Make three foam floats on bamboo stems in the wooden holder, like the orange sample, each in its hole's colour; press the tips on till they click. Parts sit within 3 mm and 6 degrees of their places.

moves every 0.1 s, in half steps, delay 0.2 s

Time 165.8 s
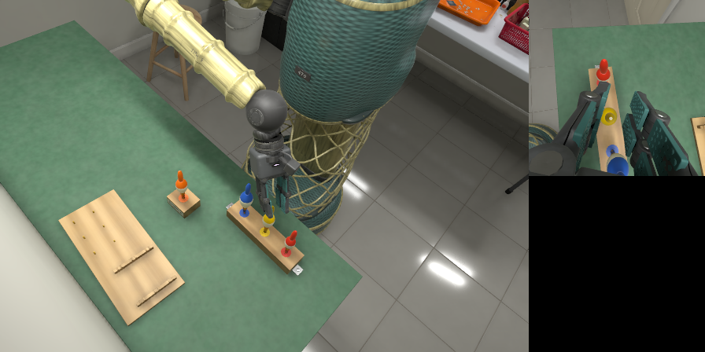C555 R529685355519587454407500463028e434610463

R500518500
R500508500
R500502500
hold
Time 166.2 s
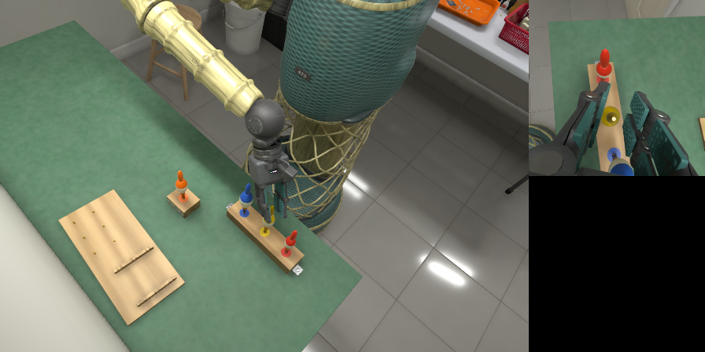C555 R528689355519587454407500463028e434612462

R500500500500500500472
hold
hold
hold
hold
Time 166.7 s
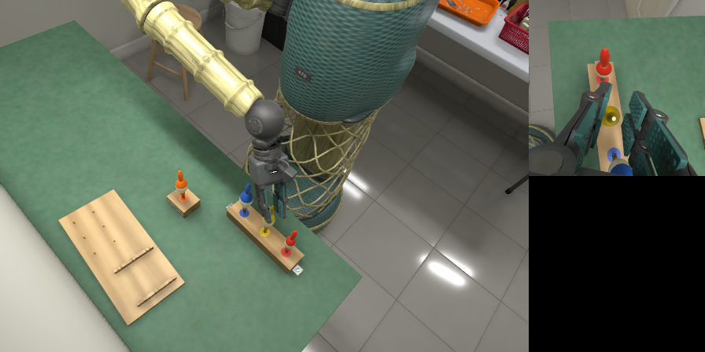C555 R528689355519587454407500463013e434612462

hold
R497498494503500495500
R492496489507500493500
R493498491
R497504496502500498500
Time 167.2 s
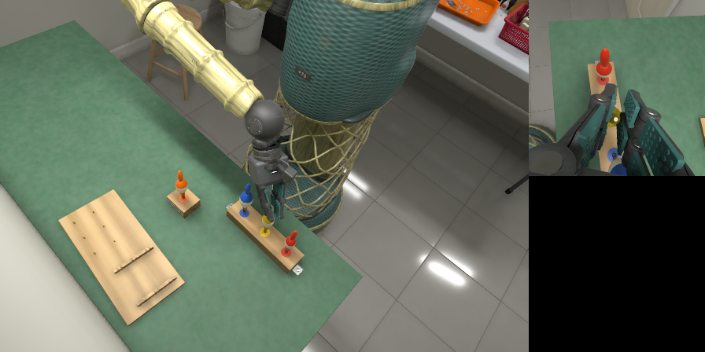C555 R528689354520587455407502463012e433613462

hold
R500500500500500500510
R500500500500500500508
hold
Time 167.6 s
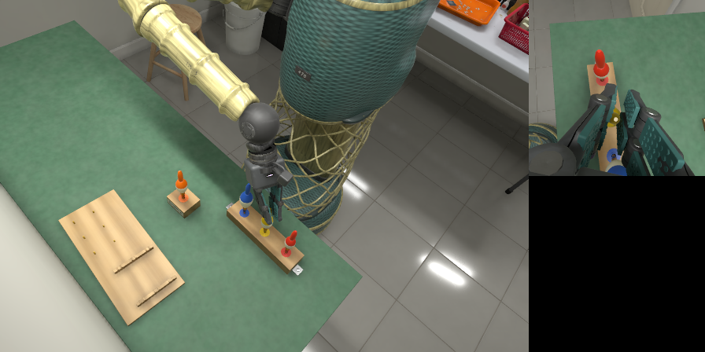C555 R527689353522587457407505463012e433614462

hold
hold
hold
R508500503499500506500
R513500506496500511500
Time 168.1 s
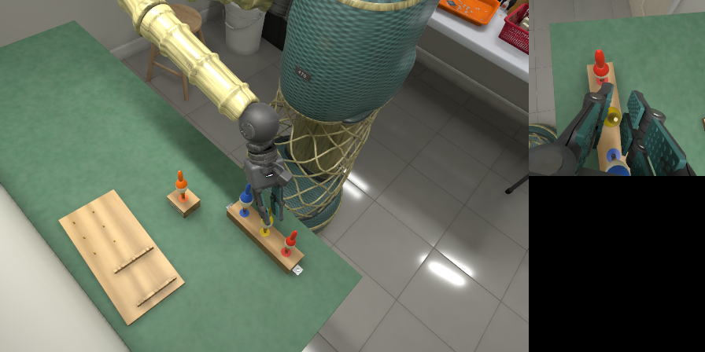C555 R527689353522587457407505463020e433614462

R515498506
R508498503
R502500502
R502500502
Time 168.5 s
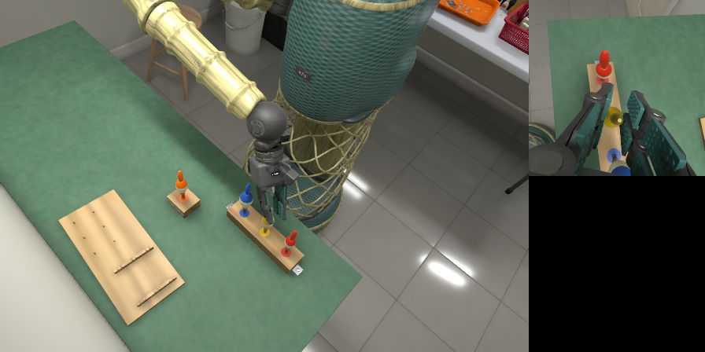C555 R530689354517587455407499463020e436610461

hold
hold
hold
R498494498
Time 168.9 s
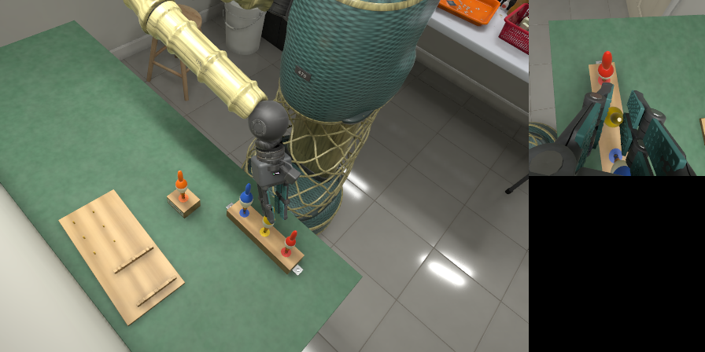C555 R530689354518587455407500463020e436610461

R498486498
R496476499e499494506
R498468498500500500507e499492506
R498466500e501488506
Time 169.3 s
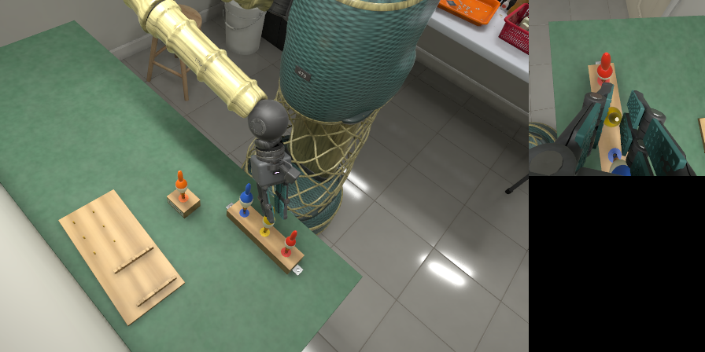C555 R529687354518587455407500463020e435609462

R499468504500502500540e503482508
R500466514500510500540e504472514
R502464528500520500540e505462519
R502470540498528500540e507454523
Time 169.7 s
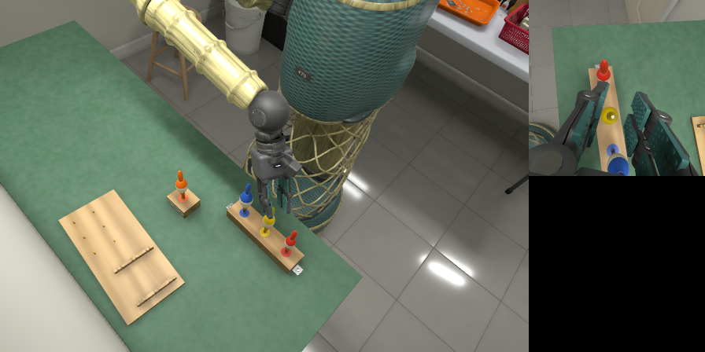C555 R529680354517588455407500465051e436605464

R501478548498534500533e511450523
R501480550500536500500e511450523
R501482550500534500500e513454520
R502486540500528500500e512464514
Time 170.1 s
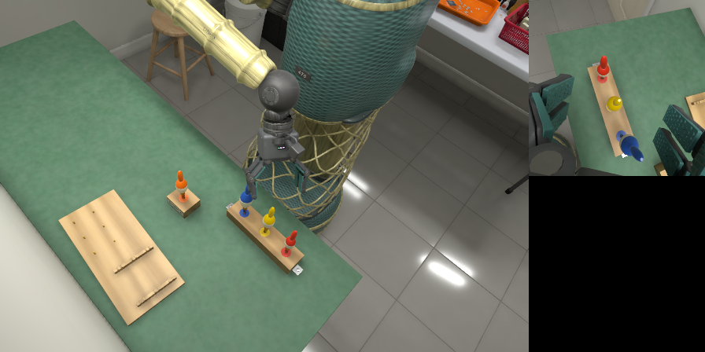C555 R529674363507587451401500486111e438595469

R500490526500520500500
R500496512500510500500
hold
hold
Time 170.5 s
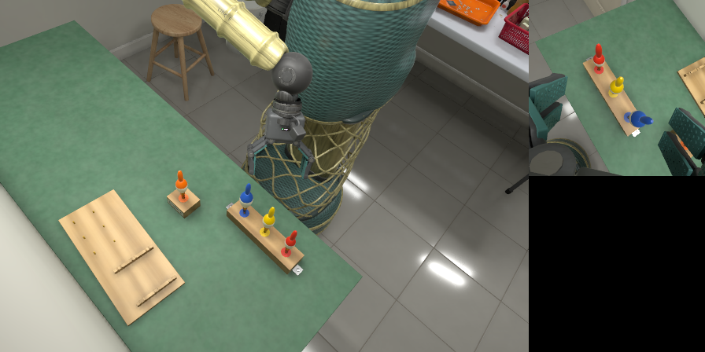C555 R529671371498586450400500504112e439589471

hold
hold
hold
hold
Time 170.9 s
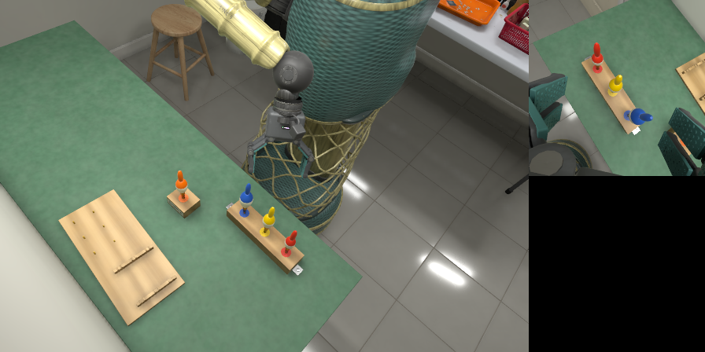C555 R529671371498586450400500505112e440589471

hold
hold
hold
hold
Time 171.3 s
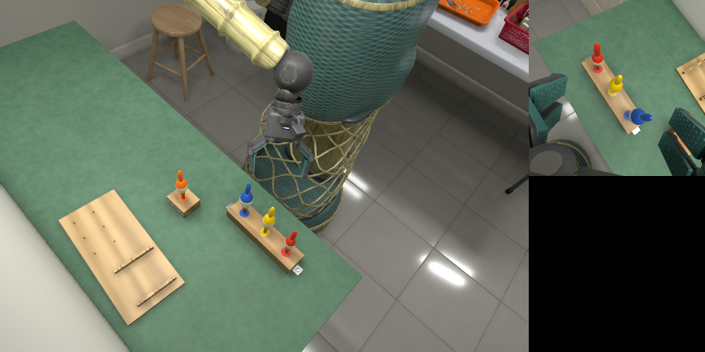C555 R529671371498586450400500505112e440589471

done
